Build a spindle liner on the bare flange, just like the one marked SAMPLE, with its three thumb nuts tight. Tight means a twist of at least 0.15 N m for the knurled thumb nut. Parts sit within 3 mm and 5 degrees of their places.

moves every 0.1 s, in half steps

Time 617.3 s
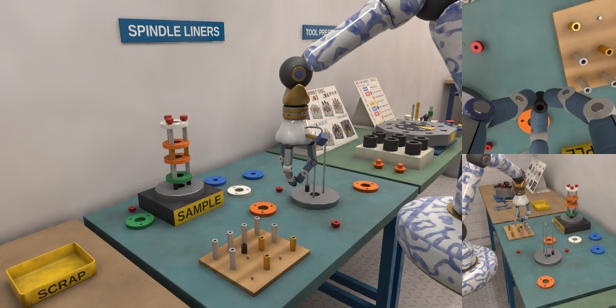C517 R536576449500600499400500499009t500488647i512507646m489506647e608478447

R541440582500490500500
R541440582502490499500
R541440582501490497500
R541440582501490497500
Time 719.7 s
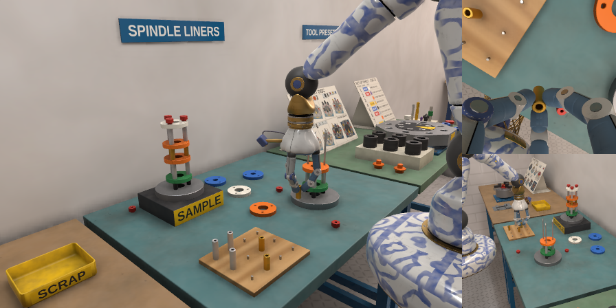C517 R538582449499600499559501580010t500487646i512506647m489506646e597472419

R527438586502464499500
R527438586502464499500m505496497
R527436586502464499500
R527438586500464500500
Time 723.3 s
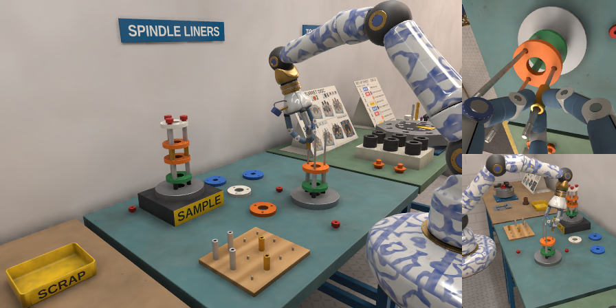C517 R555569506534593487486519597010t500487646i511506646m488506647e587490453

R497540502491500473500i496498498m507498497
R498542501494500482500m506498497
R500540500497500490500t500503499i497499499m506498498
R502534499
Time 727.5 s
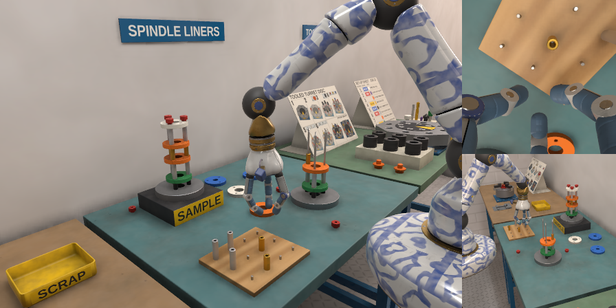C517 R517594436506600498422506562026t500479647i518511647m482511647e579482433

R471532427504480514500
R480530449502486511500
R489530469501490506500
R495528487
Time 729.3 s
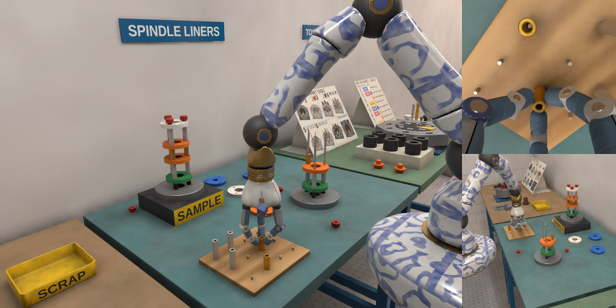C517 R513606426500600500416499554013t500487647i512507647m487507647e571486431

Ri494496499m505497499
R500500500t500503498i495497497m504498498
R500500500t500505497i493495495m507496496
R500492500m506497496
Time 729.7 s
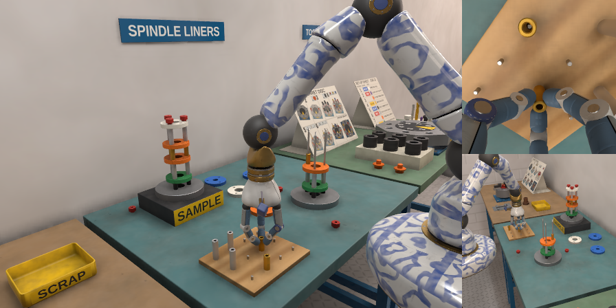C517 R513606426500600500416499554010t500488647i511507648m488506647e571486431

R500480500t500505497
R503472505i493496496
R507468512500498500500
R520456530499492498500
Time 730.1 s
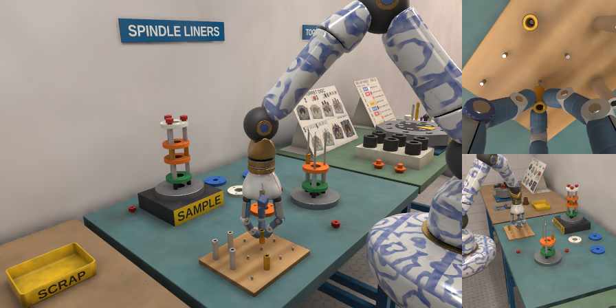C517 R513601427499600500415499553009t500488647i511507647m488506646e574484430

R534444547497488499500
R545434564498486501500
R550430573500486500500
R552430576502484499500
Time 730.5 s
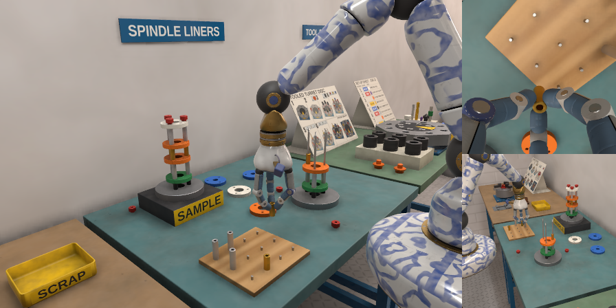C517 R522588439499600500411499545009t500488647i511507647m488506646e588477430

R554430577501482497500
R554430577499482498500
R554432580499484498500
R554432580500484500500
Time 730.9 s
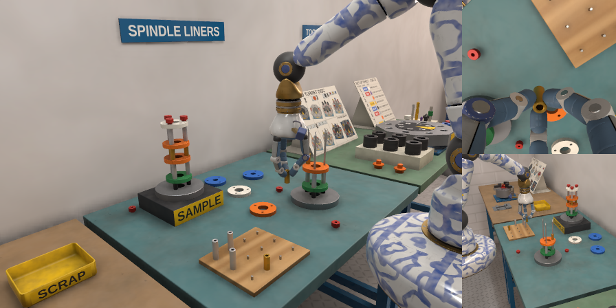C517 R533573456499600500406499534009t500488647i511507647m488506646e599473426

R554432580502482499500
R554430580502482499500
R554432580501482497500
R554432580499484498500
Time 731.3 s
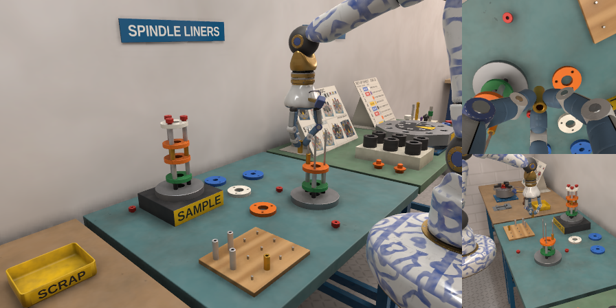C517 R544559472499600500402499521009t500488647i511507647m488506646e605471423

R553434578499484498500
R551442575502484499500
R547452568502484499500
R537466555502488499500e512506528
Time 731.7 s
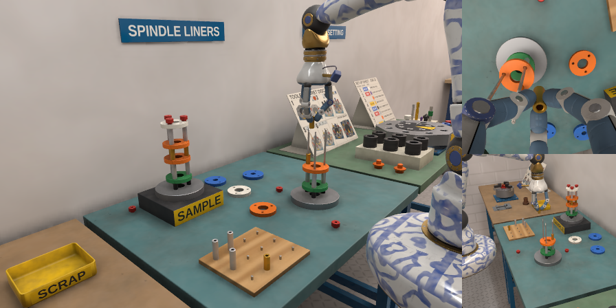C517 R555547487499600500400499509009t500488647i511507647m488506646e607472426

R527482542499492498500
R516502523
R505514509
R500514500502500499500
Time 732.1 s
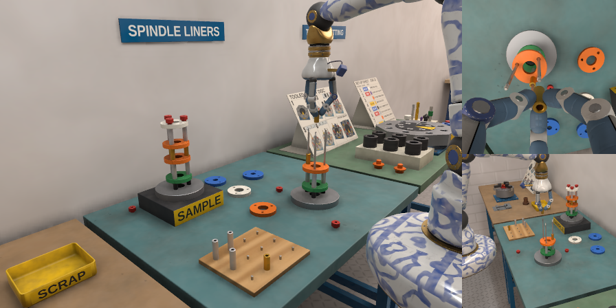C517 R558546493500600499400500506009t500488647i511507647m488506646e608473430

hold
hold
hold
R500506500
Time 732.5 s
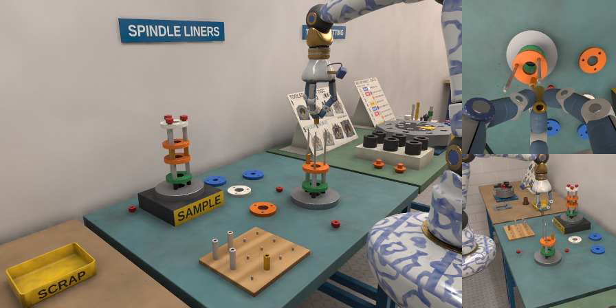C517 R558547493500600500400500506009t500488647i511507647m488506646e608473430

R498514501
R498520501
R500520500
R500518500
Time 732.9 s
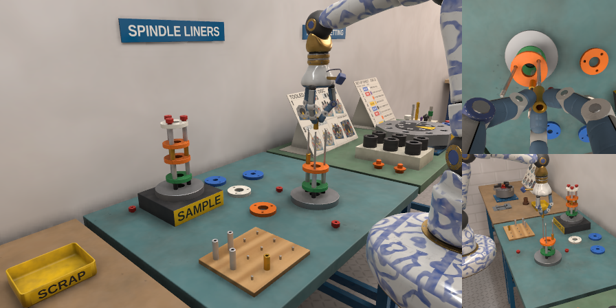C517 R558551493500600500400500506009t500488647i511507647m488506646e608473431

R500514500
R500512500
R500514500
R500522500
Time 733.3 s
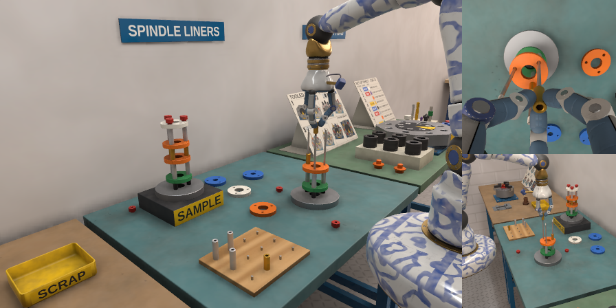C517 R558554493500600500400500506009t500488647i511507647m488506646e608473431

R500530500
R499534498504500500500
R499534498510500494500
R500532496518500487500
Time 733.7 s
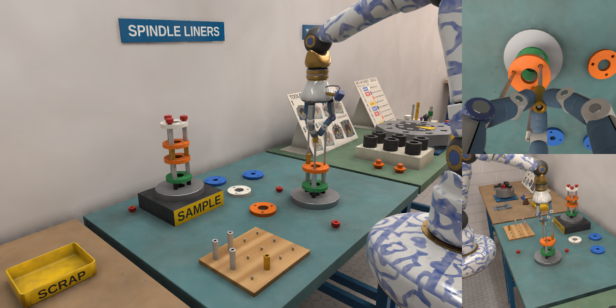C517 R558561493503600504400503506009t500488647i511507647m488506646e607474432

R498530497525500483500
R497530495530500480500
R497532495532500479500
R498534497534500478500
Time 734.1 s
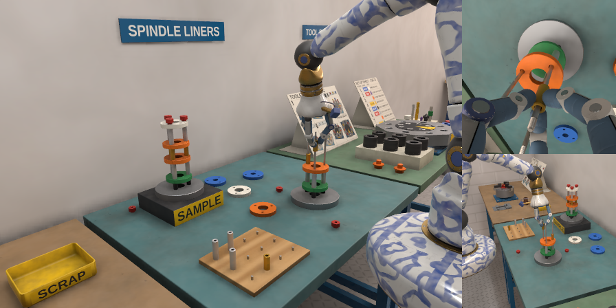C517 R558568493517595525401515508010t500488647i511507647m488506646e604473429

R498534497532500479500
R498536497524500486500
R499540498517500490500t500504498i495496498m505499498
R500540500
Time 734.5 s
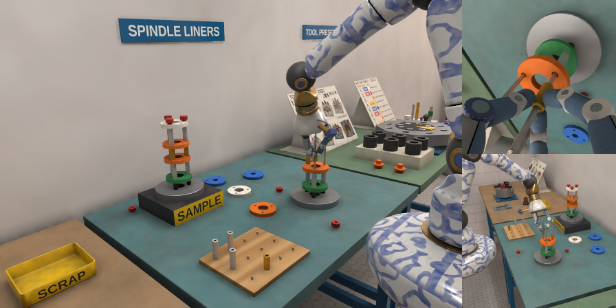C517 R558576492526588539403523511011t500487647i511507646m488507647e599474430

R501534502503500498500m505498498
R501524502t500506498
R501518502t500505498
Rt500506497m505496497
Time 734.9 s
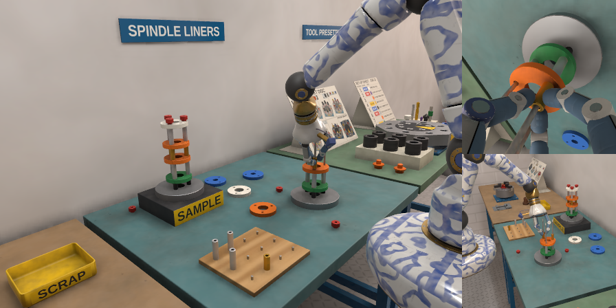C517 R557580492526588540403523511011t500487647i511506647m488507647e597476433

Ri494496497
hold
hold
R503502501t500503499i497498499m503498499
Rt500501500i500500501m500501500
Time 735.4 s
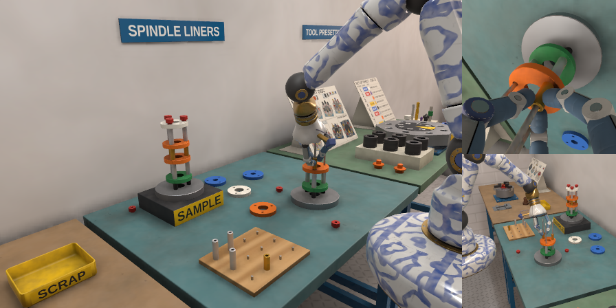C517 R557581492526588540403523511011t500487647i511506646m488507647e596476433

Rt500499500i501500500m499501500
Rt500498500i502501500m499501500
Rt500498499i502501499m498501499
Rt500497500i502501500m497501500
Rt500494500i506503500m495502500
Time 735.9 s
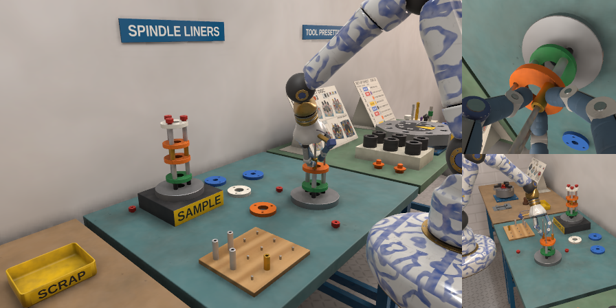C517 R558581493526588540403523511018t500483647i514508647m485509647e596476433

R500500500t500495500i506503500m496502500
Ri504502500
R499498498i501501500
R491488489
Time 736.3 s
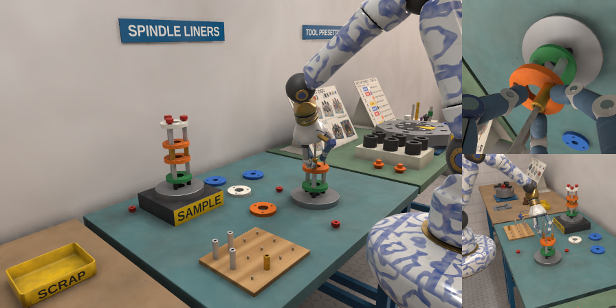C517 R558581492526588540403523511026t500479647i519511647m482510647e596476433

R484478477
R479472468
R479470468
R483472475
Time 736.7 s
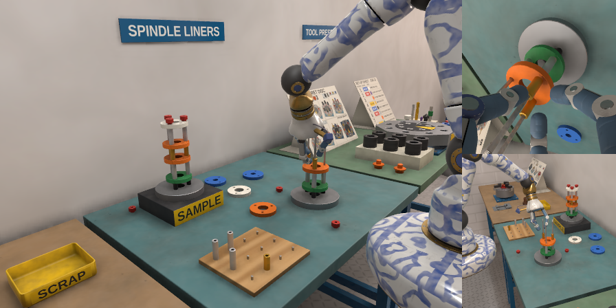C517 R553575486526588540403523511026t500479647i518511647m482510647e597474429

R487478478497500499500
R482492464494498501500
R473506446490496503500
R463518429487494505500
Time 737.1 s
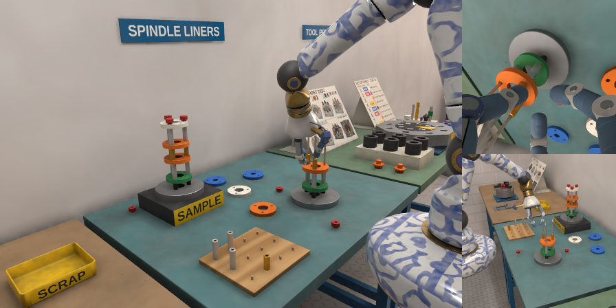C517 R549574477524590537403522508026t500479647i518511647m482510647e597474426

R457524414483494507500
R454528406482492508500
R453530404482492508500
R452530405482492508500e482508508
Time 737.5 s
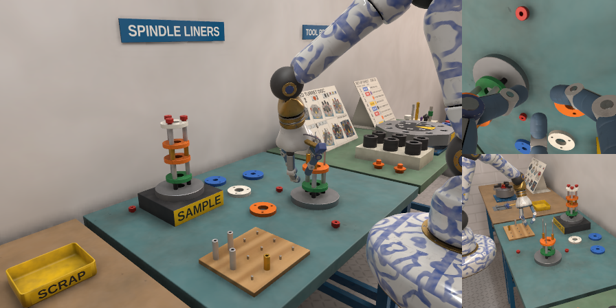C517 R539580457517595527402518500026t500479647i518511647m482510647e594474425

R452530405482492508500e479510512
R453530404482492508500
R452530403483492510500
R452530405483492510500
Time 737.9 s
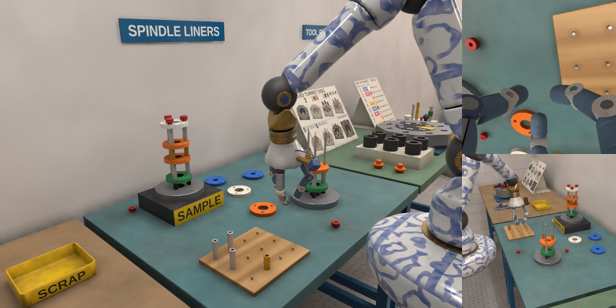C517 R529586437510598517401511492026t500479647i518511647m482510647e589476427

R452532405483492510500
R452534405483492510500
R453534407483492510500
R458534416484494509500
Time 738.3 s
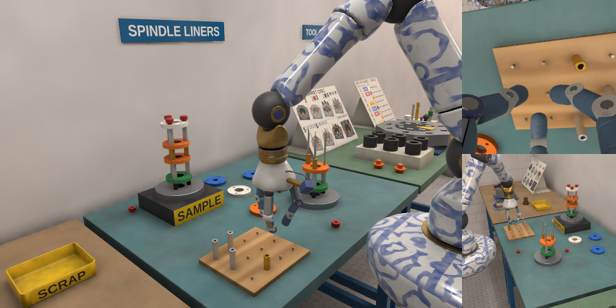C517 R519593417504600506401504486026t500479647i518511647m482510647e580480428

R464534431486494508500
R475532450
R485530470494498506500
R492528486
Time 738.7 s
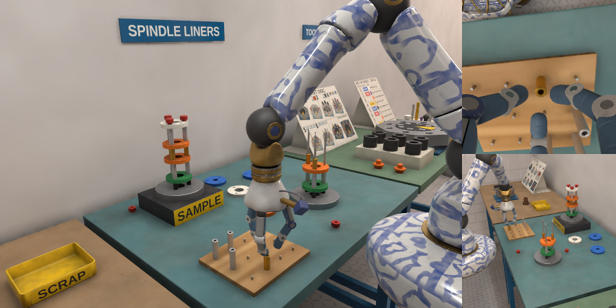C517 R514600408500600500401500484026t500479647i518511647m482510647e573484429

R498528497
R500528500e484514512
R501526502
R501516502
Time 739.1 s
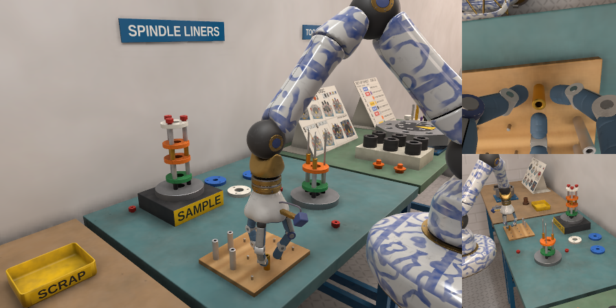C517 R514606408500600500401500484026t500479647i518511647m482510647e569487430

hold
hold
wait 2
R497500499t500504500i498498500m502499500
R497502499t500506500i496497500m504498500
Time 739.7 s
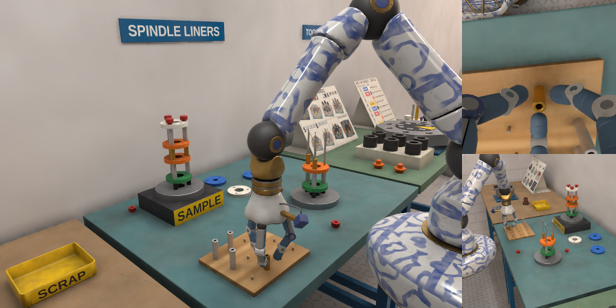C517 R514606408499600500401499484025t500480647i518511647m482510647e569487430

Rt500506500i496497500m504498500
Rt500506500i495498500m504498500
Rt500506500i495498500m504497500
Rt500506500i495498500m504497500
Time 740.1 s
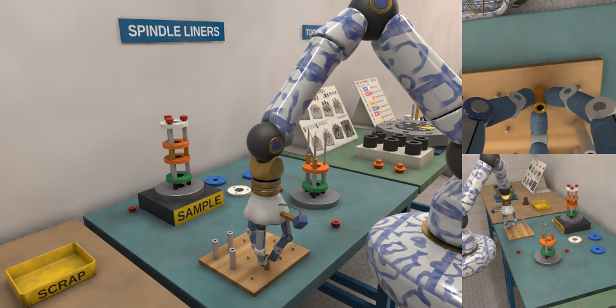C517 R514606408499600500401499484013t500487647i513508647m487508647e569487430

Rt500506500i495497500m505497500
Rt500503498i497498498m503499498
R500498500t500505496i493496496m506497496
R500492500t500505496m506497496
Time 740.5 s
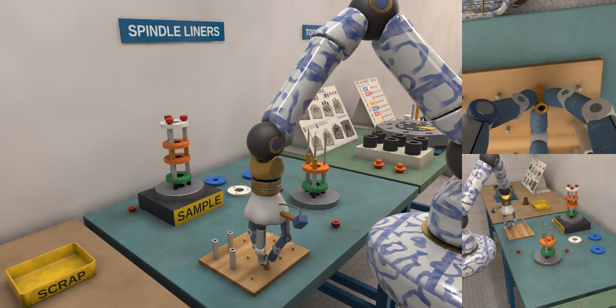C517 R514606408499600500401499484010t500489647i512507647m488507647e569487430

R501482502i494496496
R503474505
R507470512
R518462531
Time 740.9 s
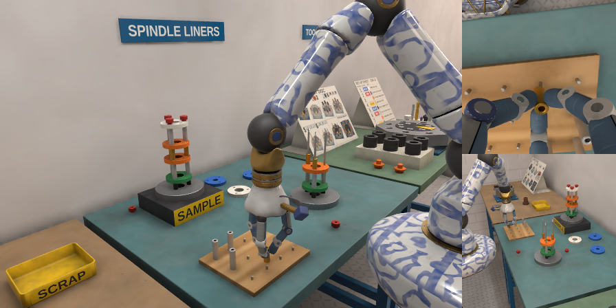C517 R515601409499600500401499484009t500490646i512507646m488507646e572485430

R531452554499498498500
R542446573
R548444583
R550442586
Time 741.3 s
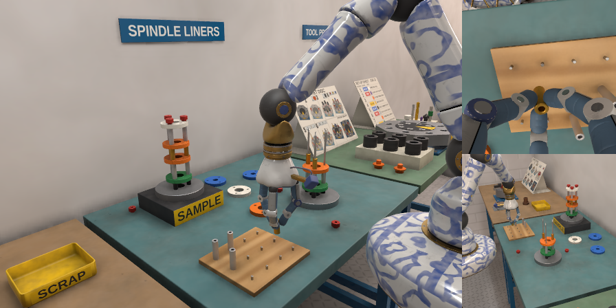C517 R522591422499600500402499483009t500490646i512507646m488507646e587478431

R551442588
R551444588500498500500
R551444588
R551444588
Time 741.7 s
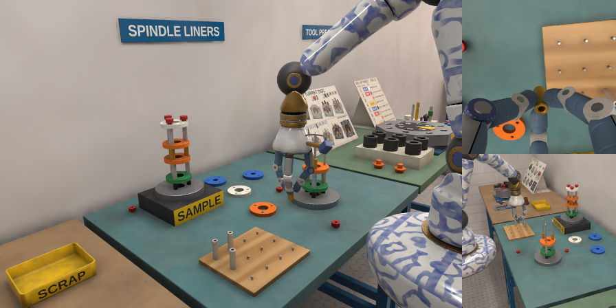C517 R533579441499600499402499482009t500490646i512507646m488507646e601472425

R551444588
R551446588501498497500
R551444588
R551444591
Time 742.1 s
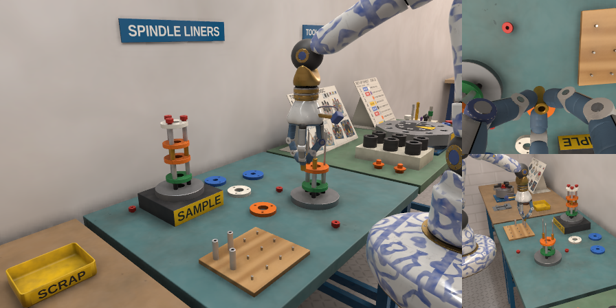C517 R544567459499600499402499481009t500490646i512507646m488507646e607470420

R551446588
R552446590
R552446590502498499500e518506527
R551446591
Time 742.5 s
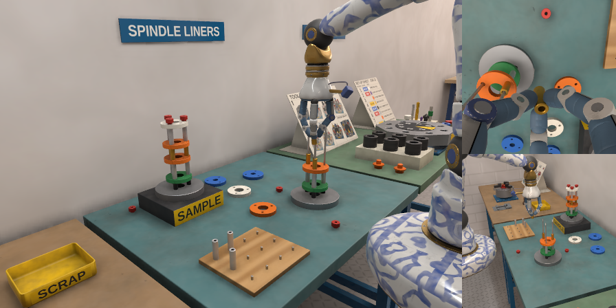C517 R555556478499600500402499480009t500490646i512507646m488507646e610471422

R551448588
R547454581
R543462574
R534476561
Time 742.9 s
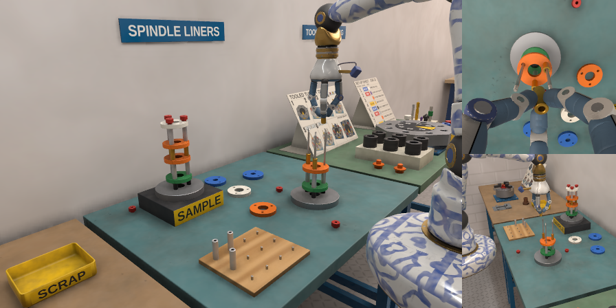C517 R565546495499600500402499480009t500490646i512507646m488507646e613473430

R523492544
R511508523
R505516509
R501512502
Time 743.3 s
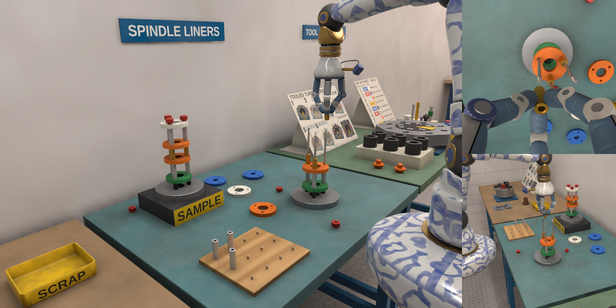C517 R568546501500600500402500480009t500490646i512507646m488507646e614474435

hold
hold
hold
R500504500499498505500
R502510499498498513500
